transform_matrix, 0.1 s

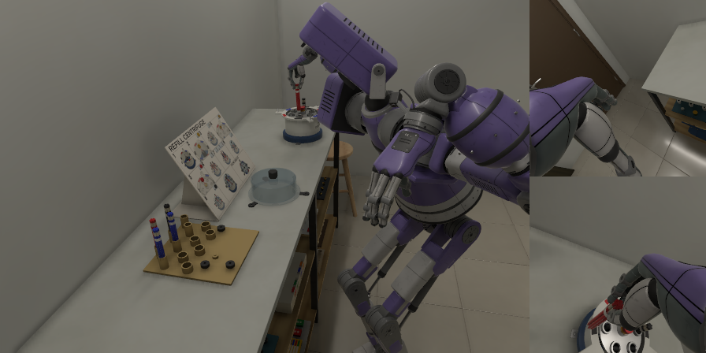R 66 -688 282, 0 1 -100, 57 -82 -1, 9, tips 15 33 124, 24 57 126, 6 58 125, -10 43 56. L 330 400 340, 0 0 -100, -92 -39 0, 96, tips 15 12 123, 21 -106 124, 4 -106 125, -13 -107 122. Base. Camera 718 936 731, -25 -86 -45, -95 31 -7
right matrix: 0.821 0.571 -0.002 0.066 0.571 -0.821 0.006 -0.688 0.002 -0.006 -1.000 0.282; gripper: 0.009; thumb: 0.015 0.033 0.124; index: 0.024 0.057 0.126; middle: 0.006 0.058 0.125; ring: -0.010 0.043 0.056
left matrix: 0.389 -0.921 -0.001 0.330 -0.921 -0.389 -0.002 0.400 0.001 0.001 -1.000 0.340; gripper: 0.096; thumb: 0.015 0.012 0.123; index: 0.021 -0.106 0.124; middle: 0.004 -0.106 0.125; ring: -0.013 -0.107 0.122
base: 0.000 0.000 0.000

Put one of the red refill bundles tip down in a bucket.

right matrix: 0.868 0.497 0.003 0.027 0.497 -0.868 -0.001 -0.724 0.002 0.003 -1.000 0.282; gripper: 0.000; thumb: 0.017 0.051 0.118; index: 0.022 0.047 0.122; middle: 0.006 0.050 0.121
left matrix: 0.389 -0.921 -0.001 0.330 -0.921 -0.389 -0.001 0.400 0.001 0.001 -1.000 0.340
